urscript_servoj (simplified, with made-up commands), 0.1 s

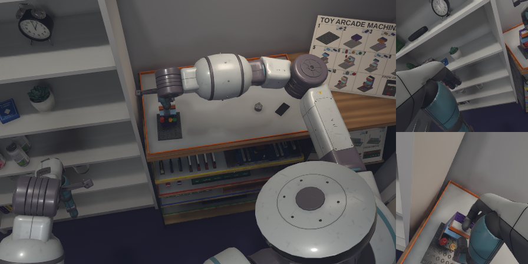R joints 138 20 -88 94 71 -99 96, 796 58 130, -10 5 -99, 90 -42 -12, 8, tips 25 38 134, 26 78 135, 9 54 93. L joints 53 91 21 120 91 -90 31, 561 473 274, 0 0 -100, -100 0 0, 119, tips 21 14 152, 30 -130 154, 6 -130 154. Torso joints 270. Camera 28 340 1183, 49 -26 -83, -48 -88 0
right: servoj([2.4095, 0.3428, -1.5413, 1.6321, 1.2363, -1.7248, 1.6737])
right: rq_move(238)
right: set_thumb([0.025, 0.038, 0.134])
right: set_index([0.026, 0.078, 0.135])
right: set_middle([0.009, 0.054, 0.093])
left: servoj([0.9262, 1.5926, 0.3622, 2.1018, 1.5909, -1.5637, 0.5390])
left: rq_move(0)
left: set_thumb([0.021, 0.014, 0.152])
left: set_index([0.030, -0.130, 0.154])
left: set_middle([0.006, -0.130, 0.154])
set_torso([0.270])

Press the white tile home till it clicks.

right: servoj([2.4096, 0.3410, -1.5417, 1.6252, 1.2438, -1.7263, 1.6667])
right: rq_move(235)
right: set_index([0.026, 0.080, 0.137])
right: set_middle([0.009, 0.055, 0.092])
left: servoj([0.9250, 1.5950, 0.3612, 2.1011, 1.5917, -1.5611, 0.5391])
